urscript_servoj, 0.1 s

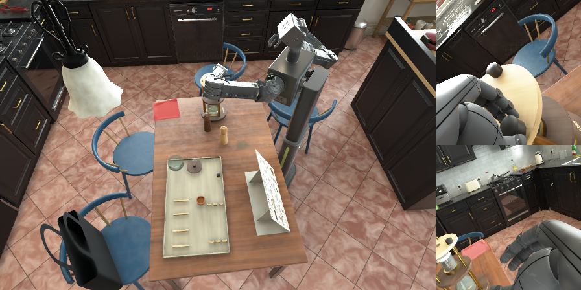R joints -49 43 67 130 120 -67 22, 301 -343 448, 8 86 -50, 100 -9 0, 27, tips 13 20 105, 18 59 106, 3 59 106, -11 60 102, -23 61 92. L joints 115 48 -126 124 70 -36 40, 457 103 349, -1 2 -100, -70 71 2, 17, tips 14 -25 104, 19 -55 105, 5 -55 104, -8 -34 50, -18 -33 45. Torso joints 863. Base. Camera -268 1220 1516, 32 -49 -81, -84 -55 0
servoj([-0.8492, 0.7474, 1.1717, 2.2653, 2.0941, -1.1737, 0.3842]) # right
rq_move(169) # right
set_thumb([0.013, 0.020, 0.105]) # right
set_index([0.018, 0.059, 0.106]) # right
set_middle([0.003, 0.059, 0.106]) # right
set_ring([-0.011, 0.060, 0.102]) # right
set_little([-0.023, 0.061, 0.092]) # right
servoj([2.0021, 0.8337, -2.2000, 2.1660, 1.2210, -0.6341, 0.7064]) # left
rq_move(201) # left
set_thumb([0.014, -0.025, 0.104]) # left
set_index([0.019, -0.055, 0.105]) # left
set_middle([0.005, -0.055, 0.104]) # left
set_ring([-0.008, -0.034, 0.050]) # left
set_little([-0.018, -0.033, 0.045]) # left
set_torso([0.863])
set_base([0.000, 0.000, 0.0000])

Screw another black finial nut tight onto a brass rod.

servoj([-0.8496, 0.7490, 1.1703, 2.2667, 2.0921, -1.1715, 0.3858]) # right
set_ring([-0.011, 0.059, 0.102]) # right
servoj([1.8702, 0.8743, -2.0583, 2.0031, 1.8171, -0.6367, -0.2897]) # left
rq_move(248) # left
set_thumb([0.013, -0.039, 0.099]) # left
set_index([0.018, -0.046, 0.102]) # left
set_middle([0.005, -0.048, 0.102]) # left
set_ring([-0.008, -0.035, 0.048]) # left
set_little([-0.018, -0.034, 0.044]) # left
set_base([0.000, 0.000, 0.0003])
